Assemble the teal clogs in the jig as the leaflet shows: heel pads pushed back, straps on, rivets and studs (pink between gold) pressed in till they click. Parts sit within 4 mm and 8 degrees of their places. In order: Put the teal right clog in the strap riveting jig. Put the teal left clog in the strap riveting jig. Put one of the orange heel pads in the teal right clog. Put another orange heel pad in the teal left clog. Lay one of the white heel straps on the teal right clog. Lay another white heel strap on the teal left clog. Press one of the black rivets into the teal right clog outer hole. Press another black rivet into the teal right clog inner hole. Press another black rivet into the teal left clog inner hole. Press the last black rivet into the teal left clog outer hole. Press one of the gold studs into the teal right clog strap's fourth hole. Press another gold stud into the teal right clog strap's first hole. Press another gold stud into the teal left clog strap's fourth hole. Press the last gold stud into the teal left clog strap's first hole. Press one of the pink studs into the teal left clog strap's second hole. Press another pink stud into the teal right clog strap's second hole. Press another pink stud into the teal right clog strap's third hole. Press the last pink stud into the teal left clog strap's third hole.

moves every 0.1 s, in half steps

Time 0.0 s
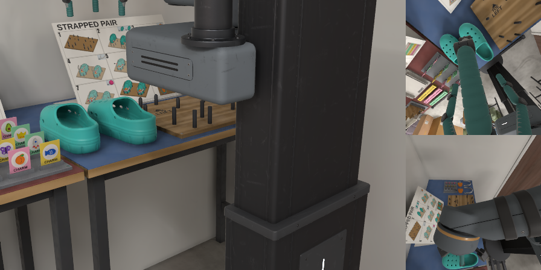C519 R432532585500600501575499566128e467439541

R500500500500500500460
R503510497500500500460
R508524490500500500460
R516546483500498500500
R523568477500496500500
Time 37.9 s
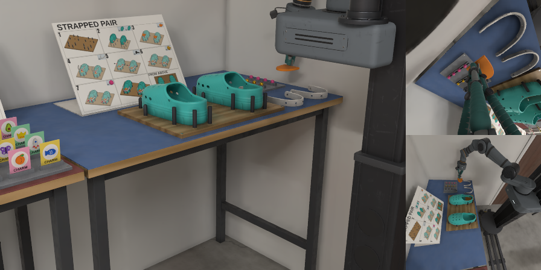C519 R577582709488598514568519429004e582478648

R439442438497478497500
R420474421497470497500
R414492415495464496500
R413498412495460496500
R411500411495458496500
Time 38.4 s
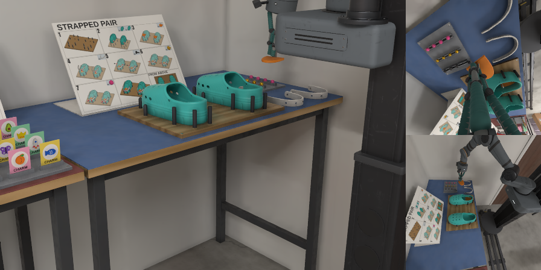C519 R557574689488599509586515451004e568461639

R411500411497456497500
R409502410496452498500
R410502409496450498500
R411500411496452500500
R410500409496450500500
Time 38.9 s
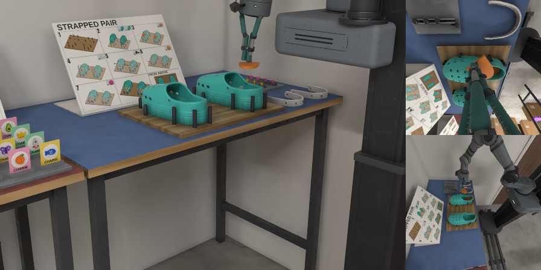C519 R533574665488599502599513492004e551454629

R411500407496450500500
R413500407497452501500
R414500406497454503500
R415500406498456504500
R414500404498458504500
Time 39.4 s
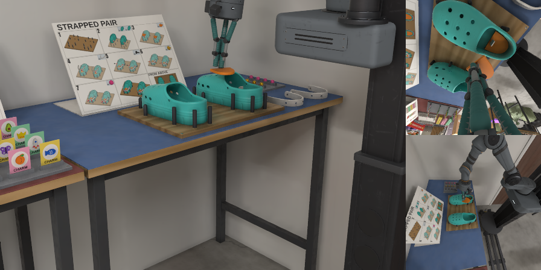C519 R509574639488599495592514536004e534450618

R414500404498460504500
R417498403497464503500
R422502407496468505500
R429506416498474506500
R446516437498484504500
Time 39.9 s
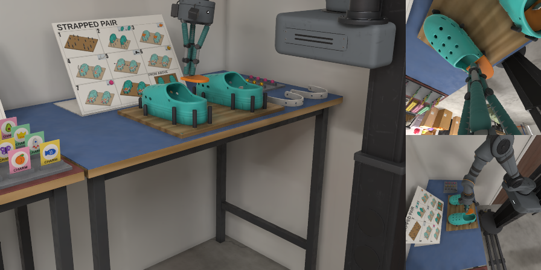C519 R488575614487599489576517563004e517450603

R471530466
R488534488
R497524501499500502500
R501512503
R500504500500500500500
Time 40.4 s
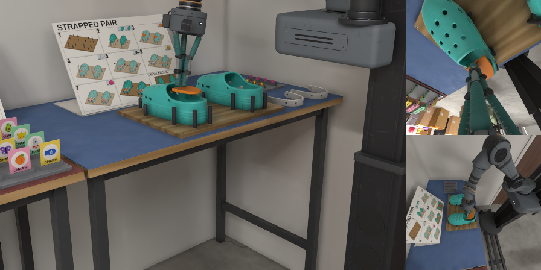C519 R484582609487598488574518565004e511455603

hold
hold
hold
R502500501
hold
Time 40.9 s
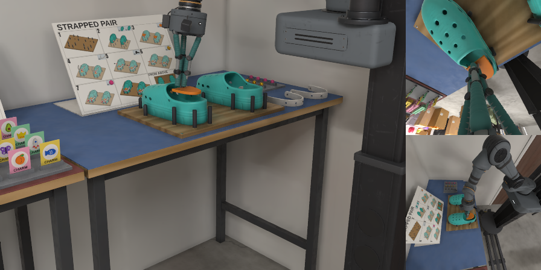C519 R484582609487598488574517565004e511455603

hold
hold
R498518499500502500500
R498536499
R496546500500502500500
R497548501500502500500
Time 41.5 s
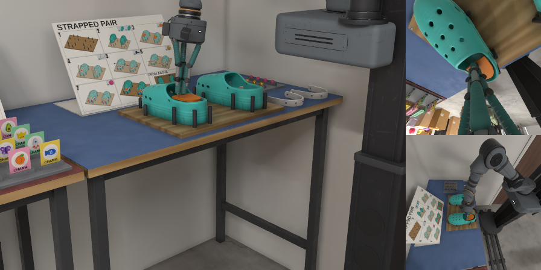C519 R483588609487598488575517564004e508460605

R503540499
R506528496
R508514492
R506506490e509504499
R506500492e507500499
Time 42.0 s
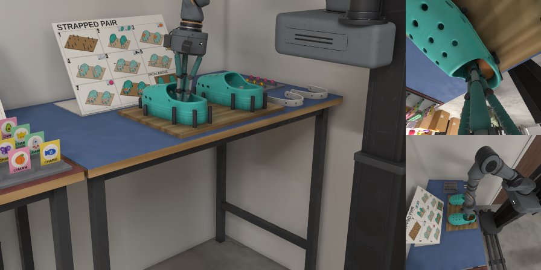C519 R484595608487599489575517564004e506465607

R504500495e502500501
Re501500503
hold
hold
R500500500500500500510
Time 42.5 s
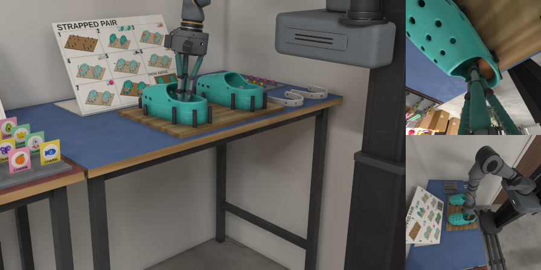C519 R485595607487599489575517564004e506465607

hold
hold
hold
R500496500
R500482500
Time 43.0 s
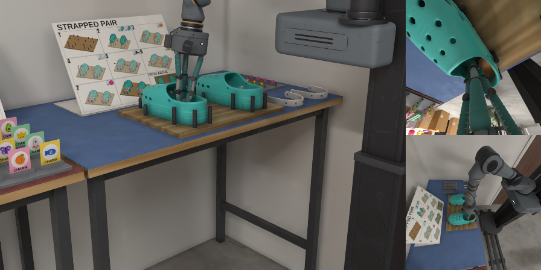C519 R485595607487599489575517564016e506465607

R500462500
R498438499
R501424498
R503434499
R503452499
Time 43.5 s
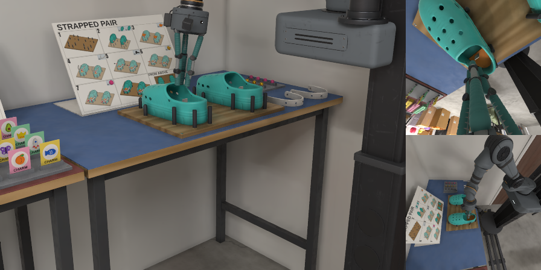C519 R485579607487598489575517564016e513452601

R503470499
R500484500
R500494500
hold
hold
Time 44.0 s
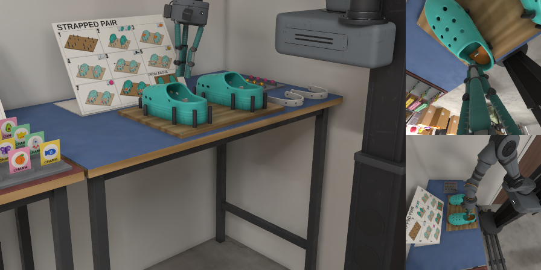C519 R485575607487599489575517564016e515449599

R516500509500502500540
R535500521501504498540
R563500537501508498540
R584500548500512496540
R596500555500514494540
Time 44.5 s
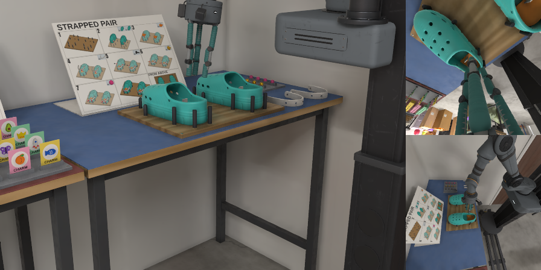C519 R497575614488599490579515559040e522448605

R600500557502516494540
R601500555503520493540
R603500556503522493540
R602502557503522493540
R602502557503522493540
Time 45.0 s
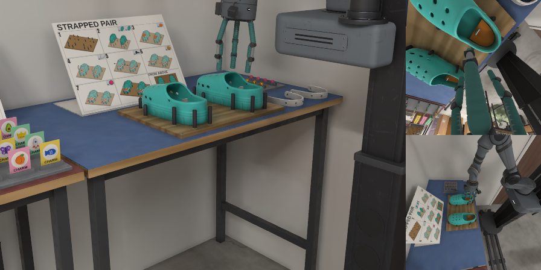C519 R525574630492599494589510544085e540446616

R602502557504522491540
R601500555504522491534
R600500557503522493500
R602502557503520493500
R604502558505518493500
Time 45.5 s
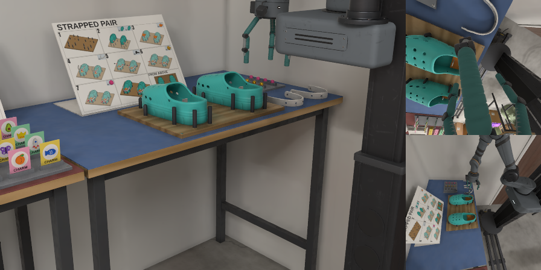C519 R552574645497600497597504526128e559446625

R602506557504516495500
R594526554504512495500
R584552548502508496500
R556576532
R529588519
